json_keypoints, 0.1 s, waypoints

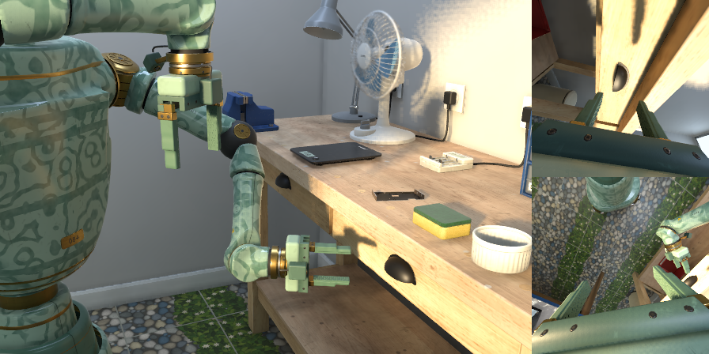R 479 -35 346, 0 0 -100, 0 100 0, 110. L 645 250 50, 95 32 -1, 1 1 100, 59. Camera 918 -708 548, -41 86 -30, 91 42 -1
{"right": {"points": [479.6, -35.1, 466.2, 479.5, -100.1, 346.2, 479.4, 29.9, 346.2]}, "left": {"points": [531.6, 211.6, 50.9, 645.4, 250.9, 89.4, 644.9, 250.0, 10.0]}}

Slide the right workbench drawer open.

{"right": {"points": [480.3, -35.1, 466.3, 480.2, -100.1, 346.3, 480.1, 29.9, 346.2]}, "left": {"points": [566.6, 218.7, 50.7, 680.2, 258.9, 88.9, 679.6, 257.5, 9.5]}}
